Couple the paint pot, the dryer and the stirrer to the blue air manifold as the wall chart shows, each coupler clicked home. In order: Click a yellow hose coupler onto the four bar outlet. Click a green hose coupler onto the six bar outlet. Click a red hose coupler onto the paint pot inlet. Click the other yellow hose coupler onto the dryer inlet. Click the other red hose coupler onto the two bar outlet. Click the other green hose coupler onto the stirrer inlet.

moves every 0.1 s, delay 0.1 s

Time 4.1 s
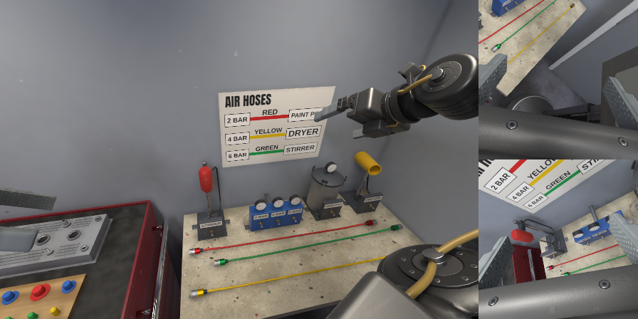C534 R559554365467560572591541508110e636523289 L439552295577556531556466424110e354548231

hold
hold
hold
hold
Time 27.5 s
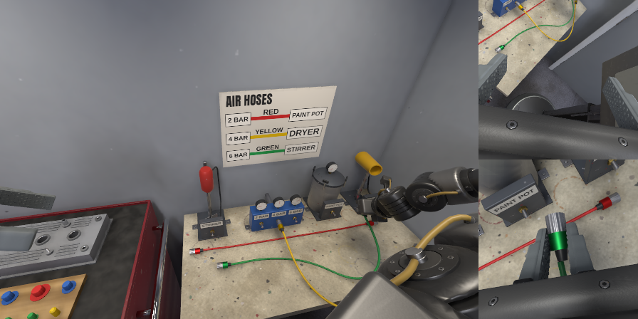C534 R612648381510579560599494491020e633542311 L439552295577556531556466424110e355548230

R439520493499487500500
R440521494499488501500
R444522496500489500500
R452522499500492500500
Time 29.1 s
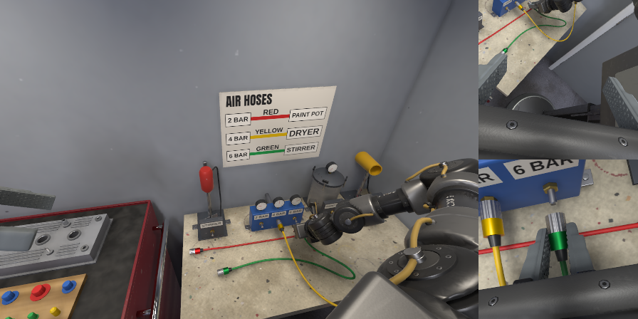C534 R561673382493580560598494519020e618575334 L439552295577556531556466424110e355548230

hold
hold
hold
hold
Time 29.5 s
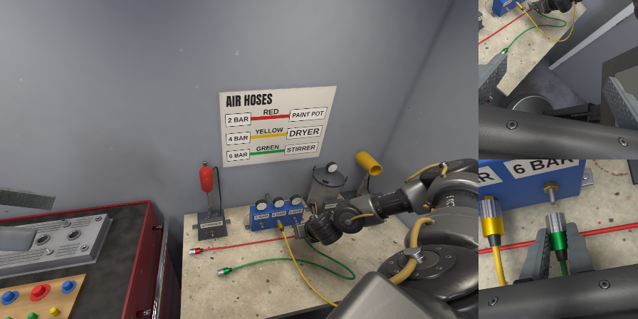C534 R561673381493580560598494519020e618575333 L439552295577556531556466424110e355548230

hold
R500499504
R500498509
R499498513
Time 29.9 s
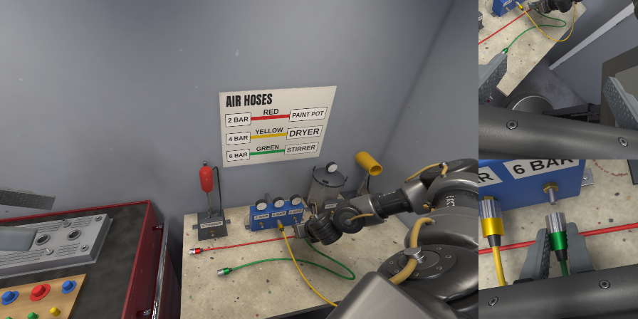C534 R561673382494580560598494519020e618575334 L439552295577556531556466424110e355548230

R497499514
R497499515
R497500518
R497500517e494500506
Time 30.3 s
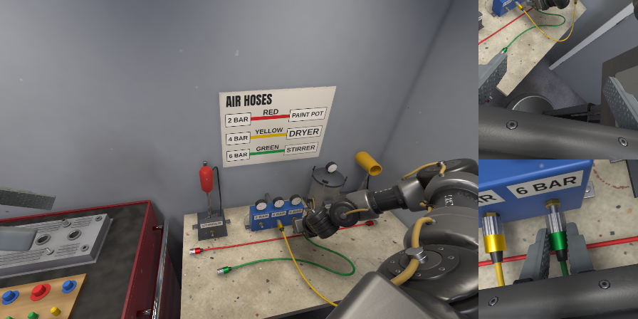C534 R560672387493580559598494519020e617575335 L439552295577556531556466424110e355548231

R498500517
R498500517
R498500513 L499501504
R499500508
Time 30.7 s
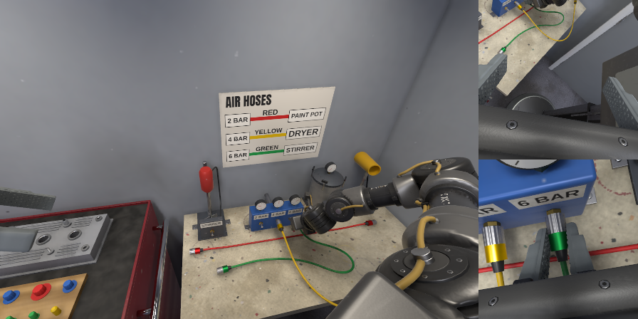C533 R560673390493581558598494519020e615575337 L439552295577556531556467424110e355548231

R500500503
R500500500
R501500498
R501500497 L500500500
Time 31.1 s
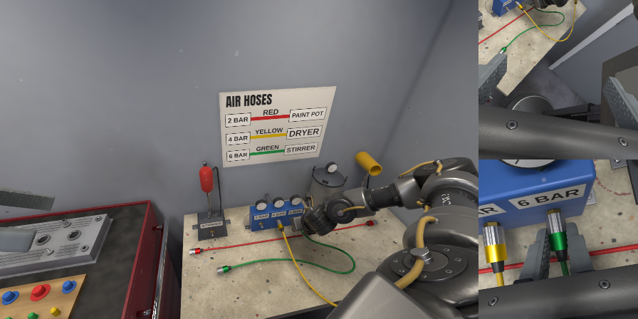C534 R560672388494580559598494519020e615575336 L439552295577556531556466424110e355548230

hold
hold
R500499499 B500500500
hold
hold
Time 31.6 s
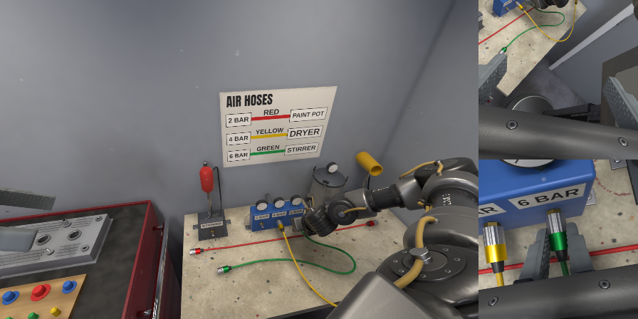C534 R560672388494580560598494518020e616575335 L439552295577556531556466424110e355548230

hold
R500499500500500500520
hold
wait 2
R500500499
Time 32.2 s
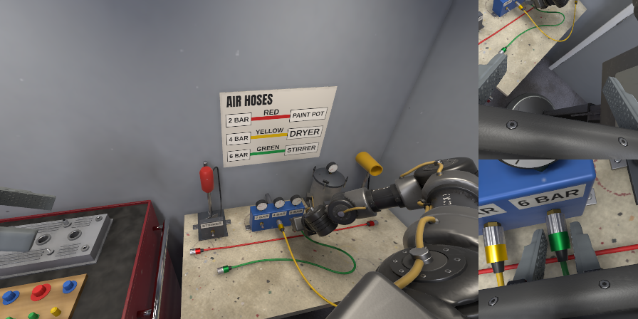C534 R560672389494580560598494518035e616575335 L439552295577556531556466424110e355548230

hold
R501496497500501500500
R504486491500503500500
R511478488500508500500
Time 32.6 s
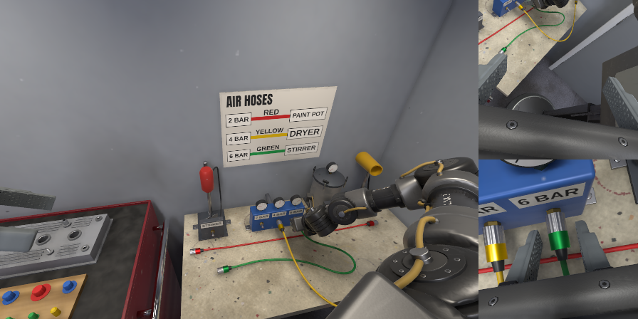C534 R560672388494580560598494518040e616575335 L439552295577556531556466424110e355548230

R524478489500516501500
R536483494501523501500
R544492499501526501500
R548499503500527501500
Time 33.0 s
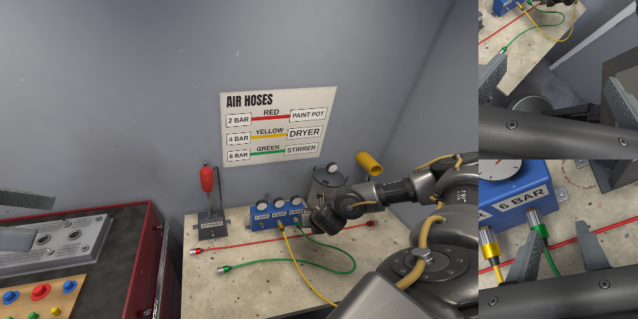C534 R570664384505580560600495497040e620569333 L439552295577556531556466424110e355548230

R550501504500527500500
R549501504500527500500
R548501503500528500500
R548501502500528500500
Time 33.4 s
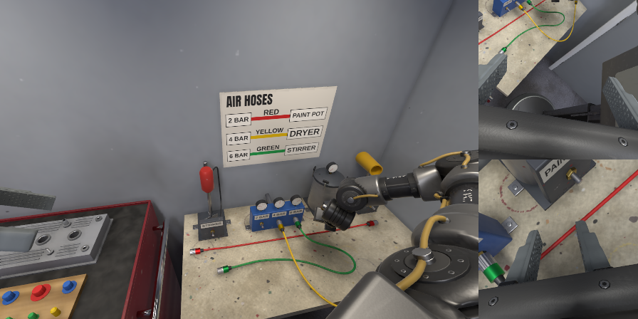C534 R590663385527579555592497460040e621567332 L439552295577556531556466424110e355548230

R548500502501527501500
R548500501501527501500
R548501501500528500500 L500500500
R547502502500527500500
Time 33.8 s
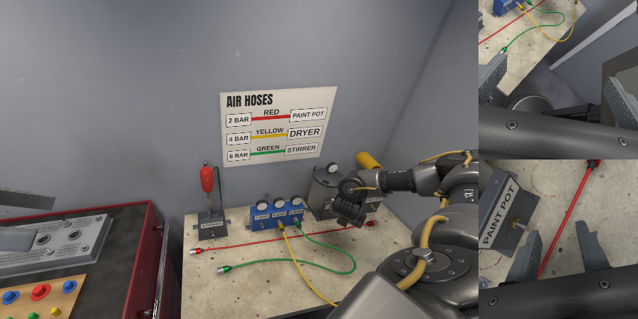C534 R610663385545579541569499428040e621567332 L439552295577556531556466424110e355548230

R549503506500527501500
R550506510500526501500
R548509516500523500500
R542510519500518500500
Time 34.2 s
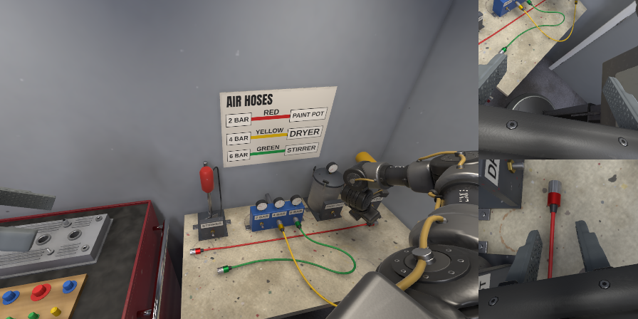C534 R631665388556580521536499407040e618570334 L439552295577556531556466424110e355548230

R530509518501512500500
R519506513501507500500
hold
R502500501
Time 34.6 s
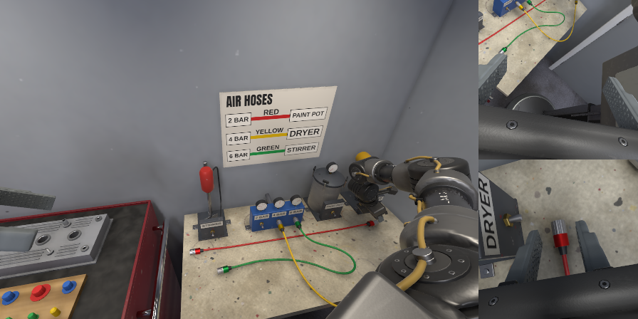C534 R644669394559580510516500401040e612576338 L439552295577556531556466424110e355548230

R500499500
hold
R500503501
R500512501
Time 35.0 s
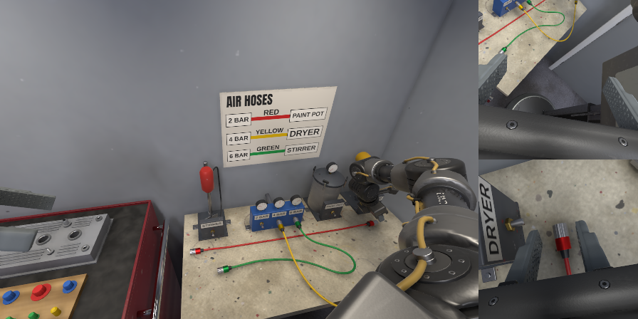C534 R645669395559580510516500401040e612577339 L439552295577556531556466424110e355548230

R500520500e490511506
R500524499
R499524500
R500521499
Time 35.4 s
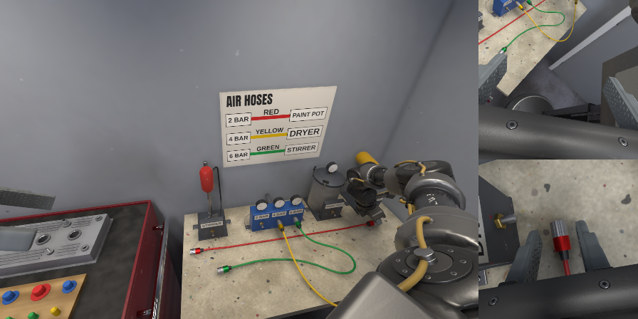C534 R645676395559580510516500401040e608581341 L439552295577556531556466424110e355548230

R500515500
hold
hold
R500499500500500499460
